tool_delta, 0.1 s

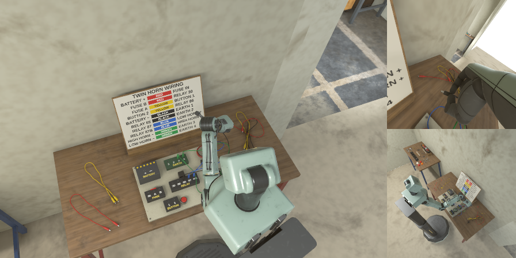R 179 1406 941, -6 99 13, 82 -2 58, 0, tips 23 43 128, 25 65 131, 8 54 76, -14 52 68. Base. Camera 1574, 2 83 56, 100 -3 0

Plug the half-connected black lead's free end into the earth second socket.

R499459476502488475500t501510496i501491495m500500500r500500499 B500500500
